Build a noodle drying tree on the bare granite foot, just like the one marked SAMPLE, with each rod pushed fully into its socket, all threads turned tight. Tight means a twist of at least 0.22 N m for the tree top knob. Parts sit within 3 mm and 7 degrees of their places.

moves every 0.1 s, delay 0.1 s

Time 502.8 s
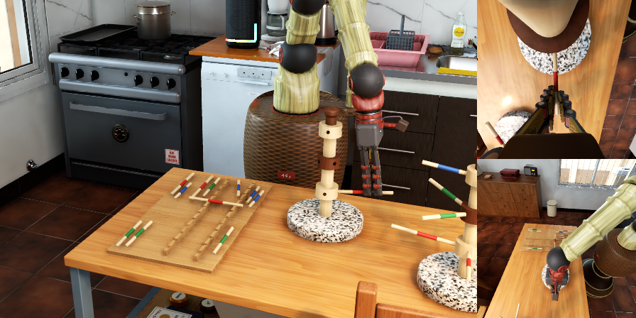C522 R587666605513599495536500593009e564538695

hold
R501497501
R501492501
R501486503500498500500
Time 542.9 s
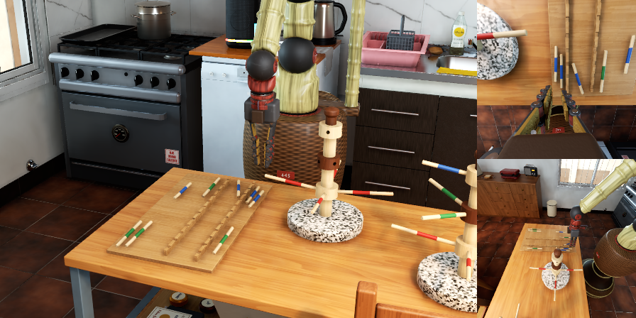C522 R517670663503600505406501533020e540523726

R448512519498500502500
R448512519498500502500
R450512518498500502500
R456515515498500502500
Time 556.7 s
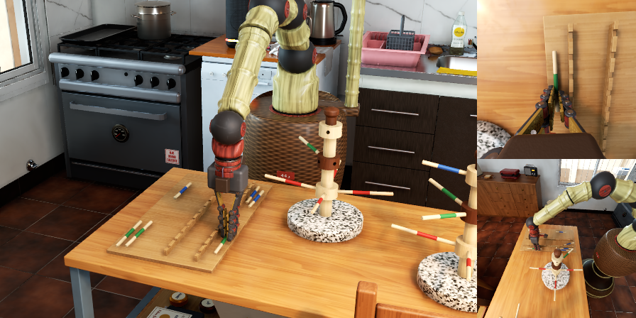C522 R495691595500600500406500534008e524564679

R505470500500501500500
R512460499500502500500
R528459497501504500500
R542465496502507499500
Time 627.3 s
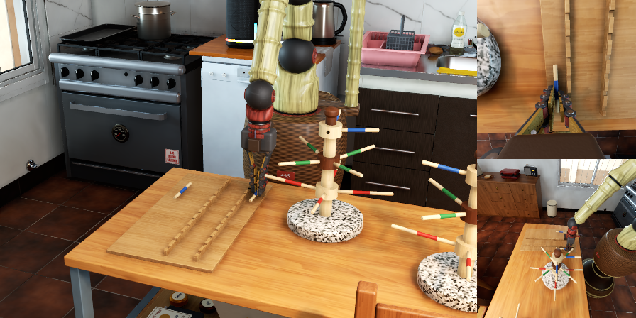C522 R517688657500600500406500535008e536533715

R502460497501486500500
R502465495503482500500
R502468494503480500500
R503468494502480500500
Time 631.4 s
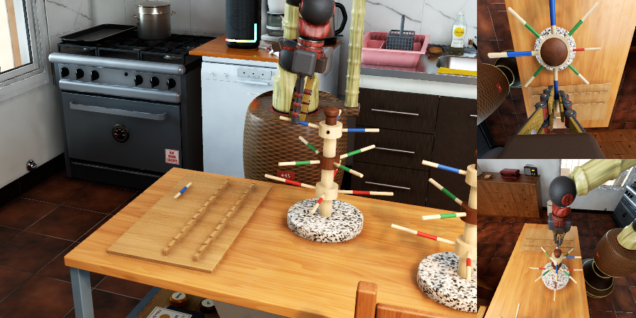C522 R539624623487599505465500406008e552520719

R507499499
R503499500499500499500
hold
hold
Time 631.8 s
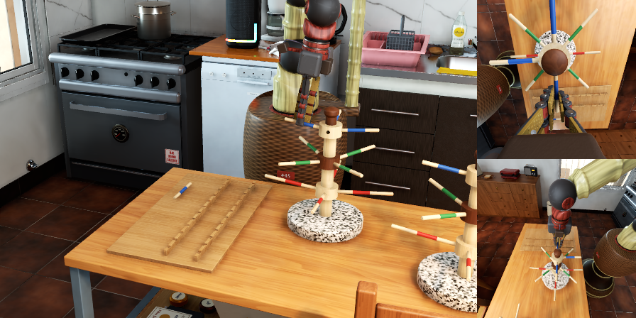C522 R542625622487599505465500406008e553520718

R501498501500500500512
hold
hold
hold
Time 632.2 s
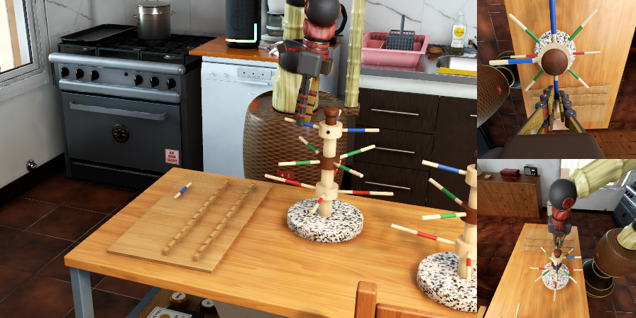C522 R542625622487599505465500406008e553520718

hold
hold
R498497501
R498492501
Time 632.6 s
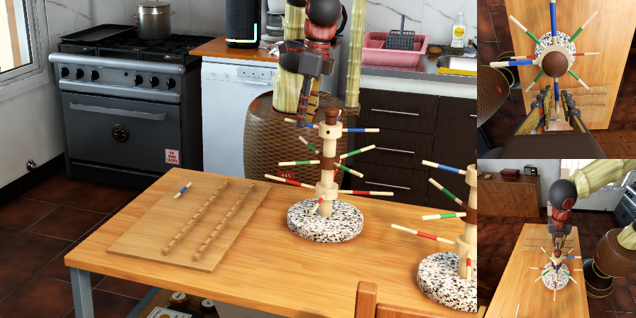C522 R543625622487599504465500406020e553520718

R497485502
R490475507500503499500
R480469512500508499500
R468473518499513499500
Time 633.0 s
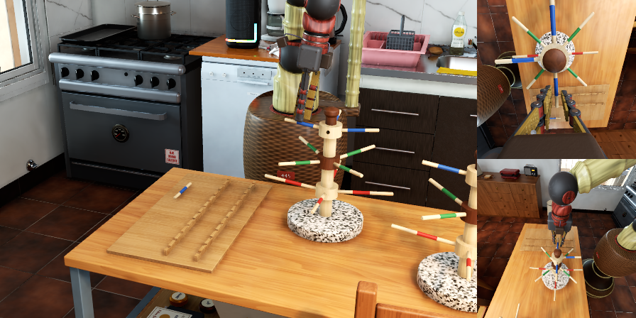C522 R541620622488599505464500407020e552519720

R460482522499517499500
R457493523499520499500
R459502522499520499500
R462514521499520499500
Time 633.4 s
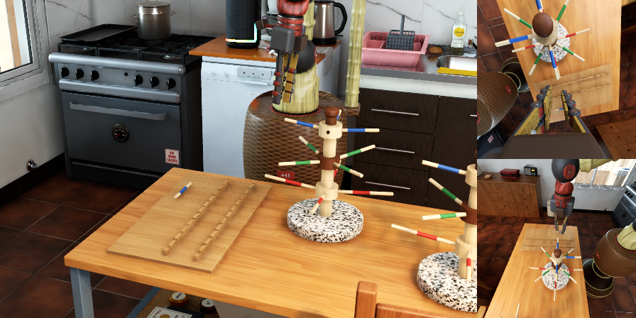C522 R526612630491599505444499417020e547516727

R465523520499519499500
R466530519499519500500
R467534518499520500500
R467535519498520500500
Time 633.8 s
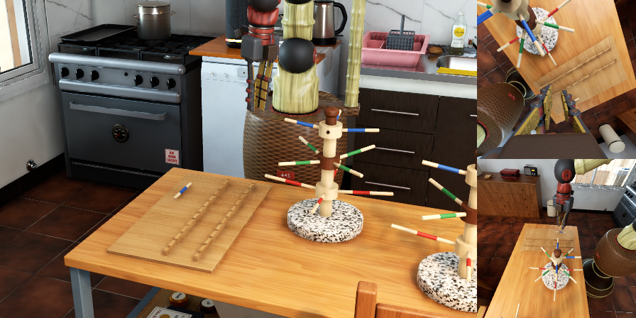C522 R512621638494600506423499436020e543516729

R467536519498520500500
R467535519498519500500
R467535519498519500500
R468536519498519501500
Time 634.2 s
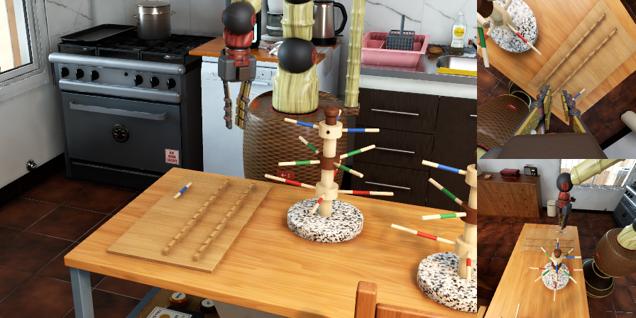C522 R498637646497600505408499461020e537519728

R468536518498520501500
R468535518499520500500
R467535518498519500500
R468536519498519500500
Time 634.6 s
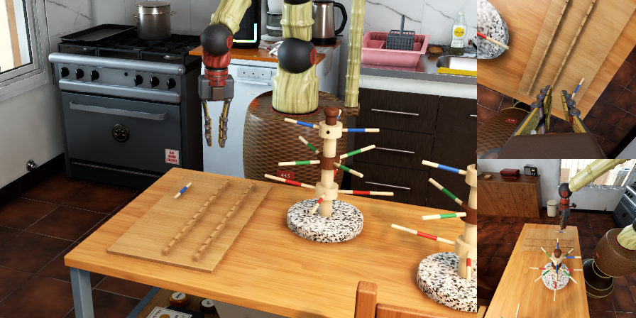C522 R485652653499600503401499489020e529523725

R468535519498520500500
R468535518498520501500
R469535517498519501500
R474536516499516501500
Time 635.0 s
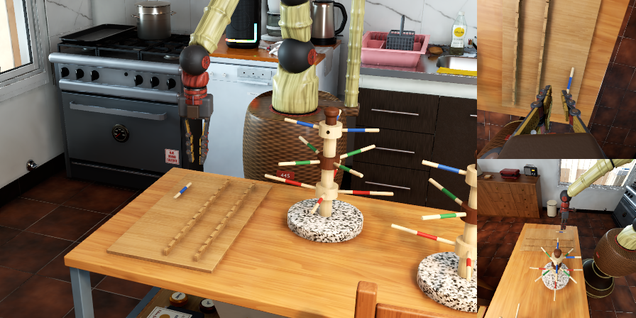C522 R471668661500600501402500517020e519529722

R479534512499513501500
R488524507499507501500
R497514503
R502506500
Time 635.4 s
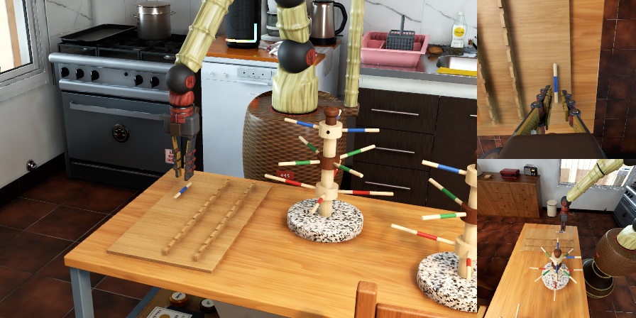C522 R462681665500600500406500535020e510536719

R502504500
R501501500
hold
hold
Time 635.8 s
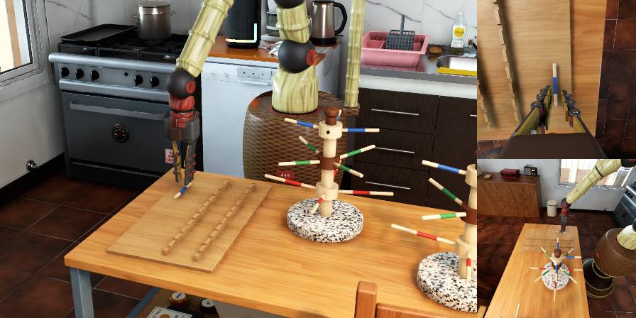C522 R462684666500600500406500535020e510537718

hold
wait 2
R502498500
R503498500
hold
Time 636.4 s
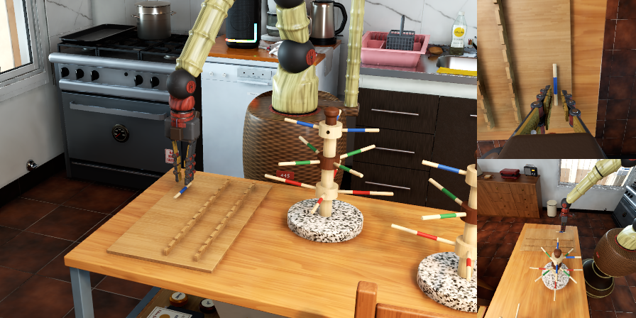C522 R462684665500600500406500535020e510537718

hold
hold
R501502500500501500500
R501507500500502499500
R501511500
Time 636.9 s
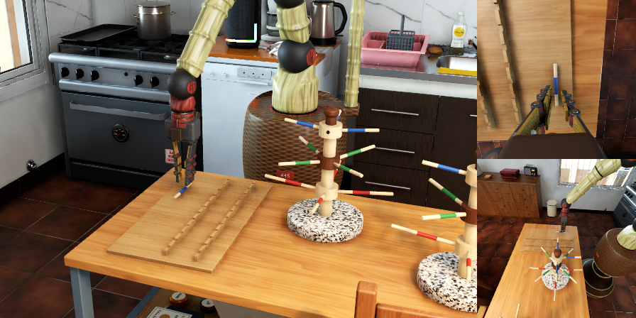C522 R463685665500600500407500536020e510537718

R501511501
R501510501
R501508501
R501504501
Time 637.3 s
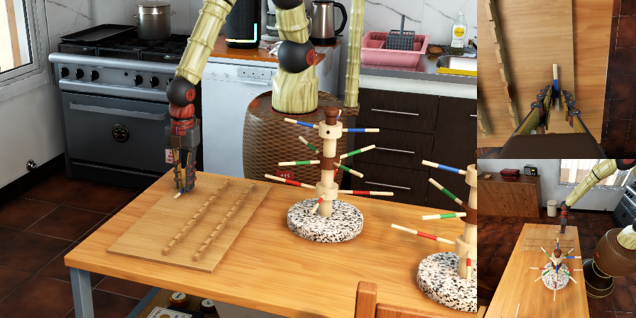C522 R463690665501600500407501537020e508540716

R501501501
R501500501500500500490
R501500501500500500490
R502500501500500500490
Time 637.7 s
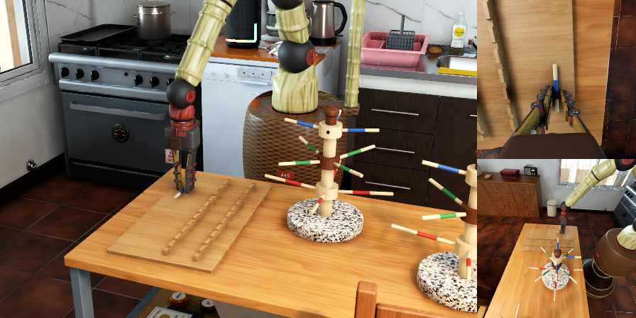C522 R463691665500600500407501537020e507541715

hold
R502500501500500500483
hold
hold
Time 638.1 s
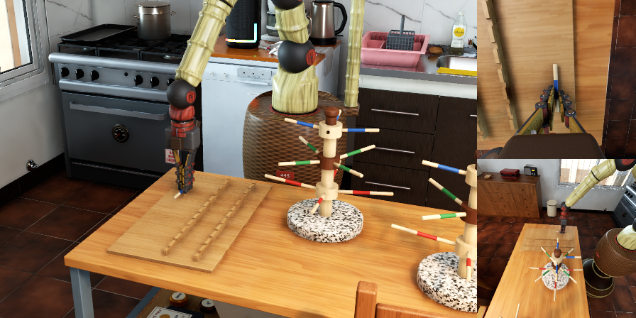C522 R463691665500600500407500537009e507541715

hold
R501497501
R501492501
R501484500
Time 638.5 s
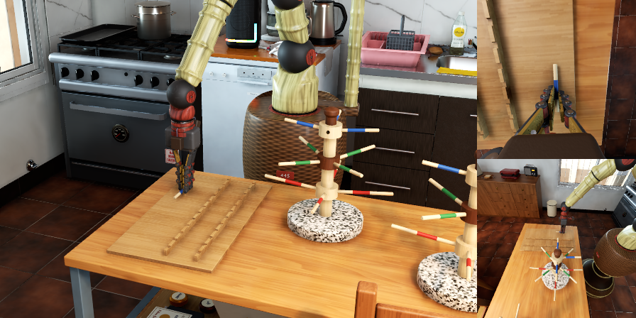C522 R463691665500600500407500537008e507541715

R503471498500497500500
R507463495500494500500
R512468491501488501500
R517478486501483501500
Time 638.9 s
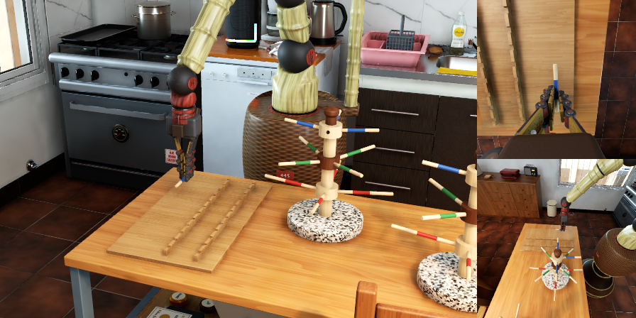C522 R464680664500600499405500531008e511536719

R520486484501481500500
R520486483501480500500
R519486484501480500500
R519485484501481500500
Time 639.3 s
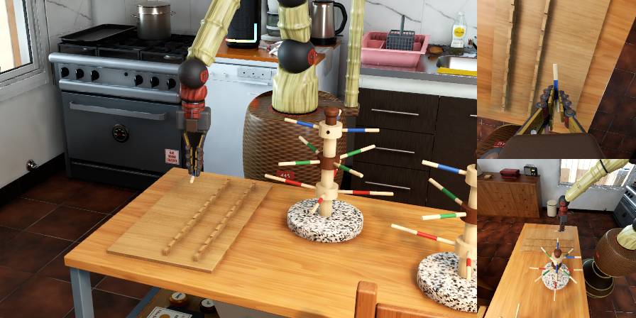C522 R472674657499600501400499504008e517533718

R520485485501481500500
R520485484500480500500
R519486484500480500500
R519486484501481500500
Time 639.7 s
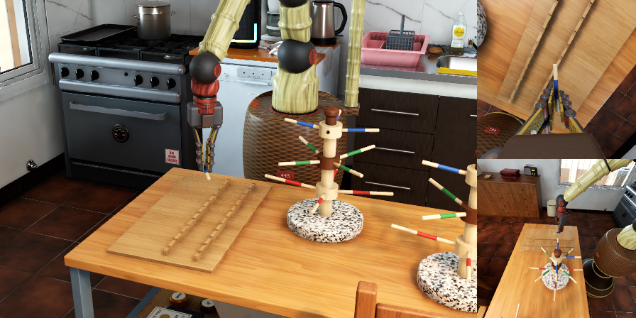C522 R480668650498600502403499476008e522531717

R519485484501481500500
R519485484501481500500
R519486484501480500500
R519486485501480500500
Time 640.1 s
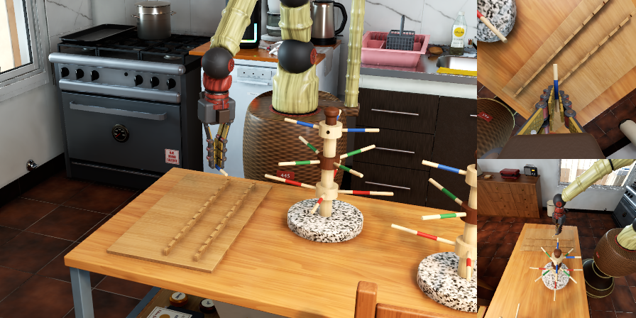C522 R486664644497600503412499453008e527529715

R519486484500481500500
R519485484500481500500
R519485485501481500500
R519486485501480500500
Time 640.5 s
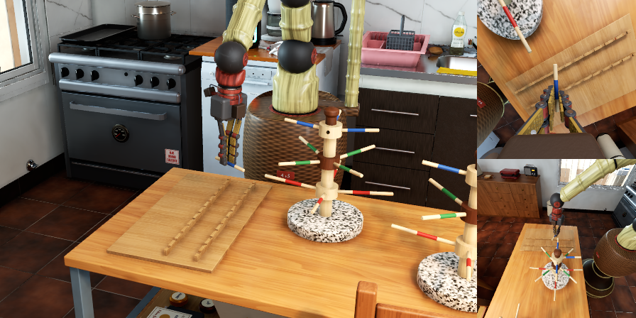C522 R494658637496600503428499430008e531528714

R519486484501480500500
R518486484500481500500
R518485484500481500500
R518485485500481500500
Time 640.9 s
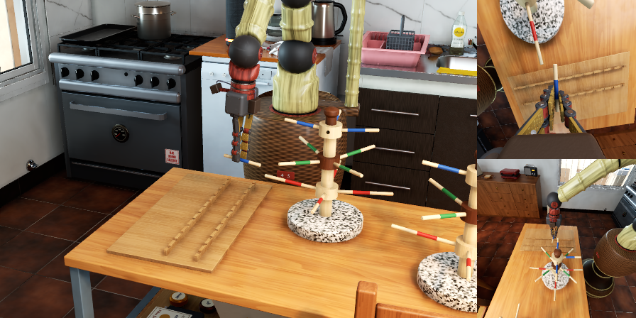C522 R503652629494600503454500411008e535528712

R519485484500480501500
R519486484500480501500
R519486484500481500500
R518485484499481500500
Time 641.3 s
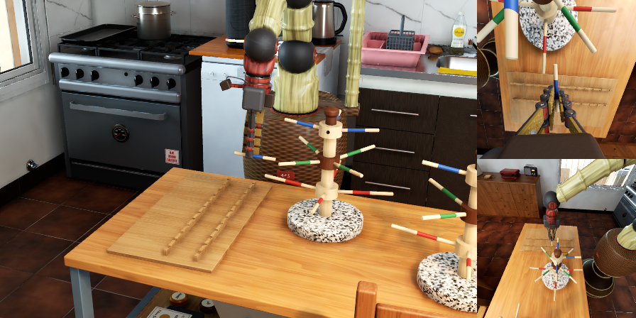C522 R511647621492600501481500402008e539527710

R518485484499481500500
R518486485499481501500
R518486485500480501500
R518485484499480501500
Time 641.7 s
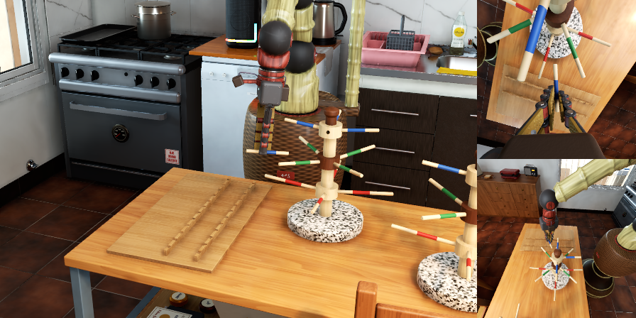C522 R518642615491600499505499400008e542527709

R518485484499481500500
R518486484499481500500
R518486484500480500500
R518485484500480501500
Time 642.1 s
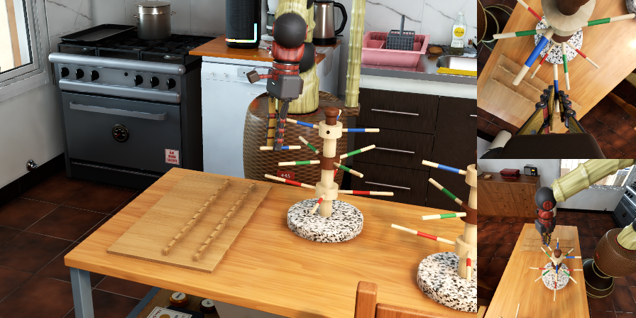C522 R526636607491599495537499407008e545527707

R518485484499481501500
R518486485499481500500
R518485485499481500500
R518485484499480500500
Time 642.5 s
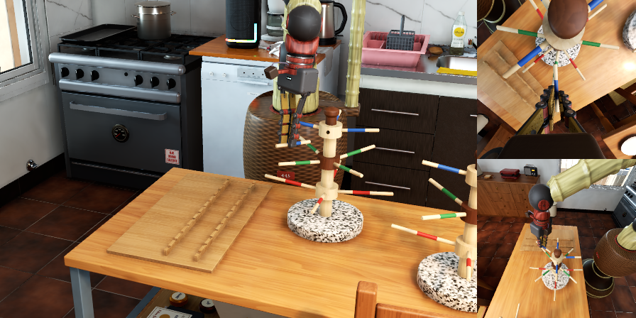C522 R534631600492599493561499421008e548528705

R518485484499480501500
R518486485499481501500
R518485484499481501500
R518486485500481500500
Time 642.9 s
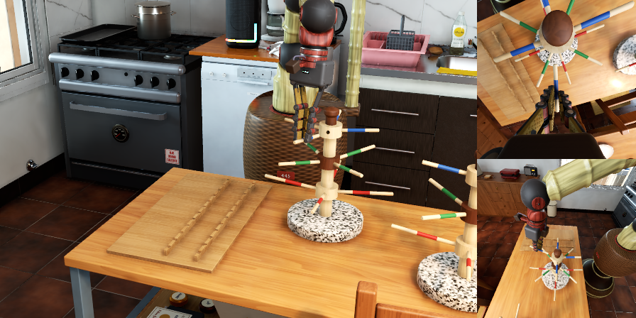C522 R542625592493599489581500441008e551529702

R516487487500482500500
R514489490499485500500
R510496498499490500500
R508502506499495500500
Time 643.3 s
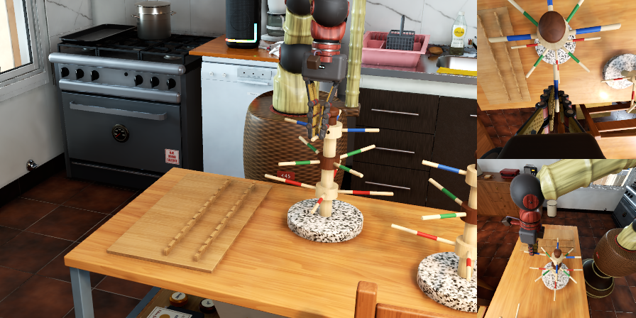C522 R549621587495599488592500462008e553530699

R505505510
R503503509
R501502507
R500501504
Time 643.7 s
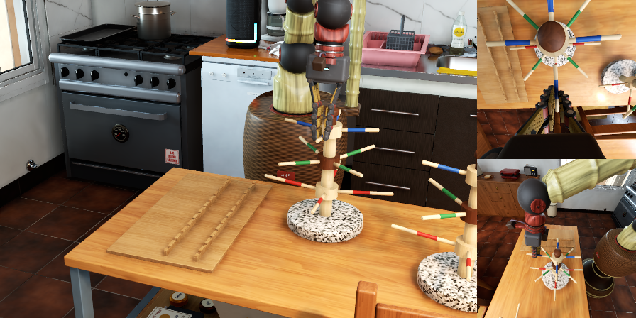C522 R551623590495599487593500464008e554529701

R500500503
hold
hold
hold
hold
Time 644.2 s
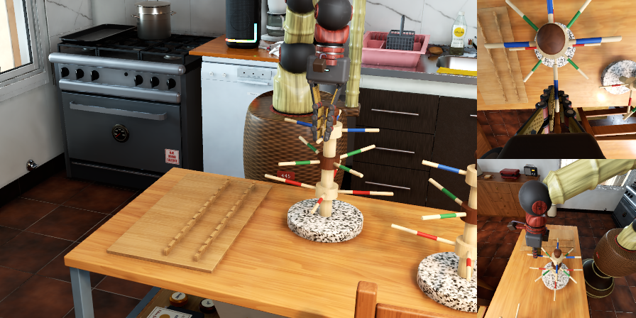C522 R551624590495599487593500464008e554529702

hold
R497498502
hold
hold
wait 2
